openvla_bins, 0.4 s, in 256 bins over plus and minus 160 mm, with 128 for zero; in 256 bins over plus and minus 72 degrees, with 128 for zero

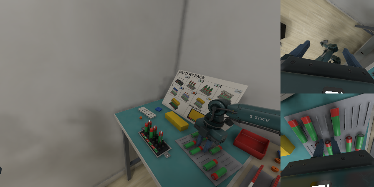R 284 243 488, -11 92 37, 41 38 -83, 24. L -428 223 246, 0 91 42, 69 -30 65, 110. Base. Head 14 25. Camera 446, 0 -91 -42

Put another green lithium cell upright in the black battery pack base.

128 128 128 128 128 128 21 128 128 128 128 128 128 255 128 128 128 128 128
